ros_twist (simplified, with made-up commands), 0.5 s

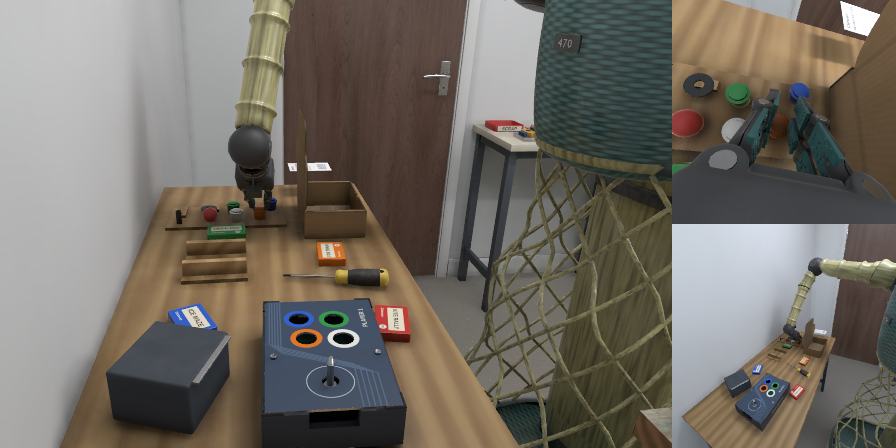R 633 -441 64, -22 -68 -70, -95 31 0, 22. Base. Camera 894 747 495, -33 -86 -38, -94 35 3

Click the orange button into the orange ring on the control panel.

twist: {linear: {x: 0.015, y: 0.111, z: 0.094}, angular: {x: 0.18, y: 0.04, z: 0.42}}
gripper: {position: 0.018}
cmd_vel: {linear: {x: 0.000, y: 0.000}, angular: {z: 0.000}}
